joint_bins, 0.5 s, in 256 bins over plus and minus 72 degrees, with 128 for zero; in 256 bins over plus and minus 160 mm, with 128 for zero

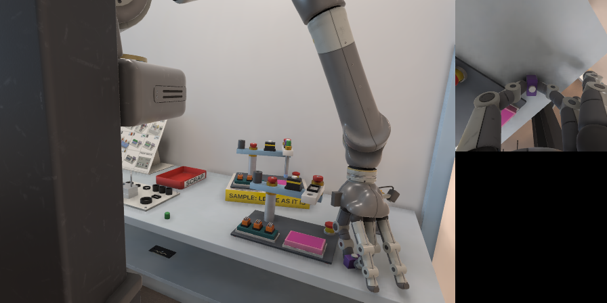R joints 42 65 -21 101 35 25 58, 299 -449 26, -7 -3 -100, -90 -42 8, 15, tips 0 -19 175, 30 106 171, 0 19 178, -30 101 174. Torso joints 914. Base. Camera -338 -290 385, 95 22 -21, 23 -97 4

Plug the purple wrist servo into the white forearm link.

127 126 127 129 127 129 128 57 128 118 129 128 137 121 128 136 129 128 141 120 128 128 128 128
